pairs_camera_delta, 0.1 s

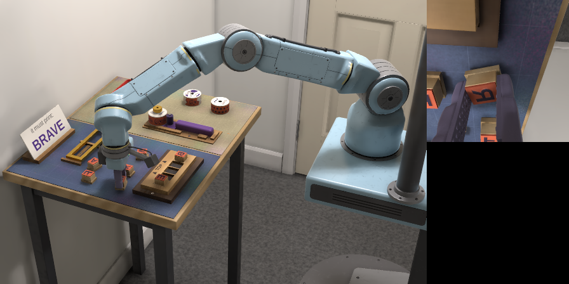R -228 98 1607, 0 84 55, -13 54 -83, 25. Base. Camera 991, 0 -84 -55

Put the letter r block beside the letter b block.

position x=+17 y=-30 z=-6 rotation rx=+0.3 ry=+11.5 rz=+8.0 grip=-9 | base forward=+0 left=+0 turn_left=+0.0
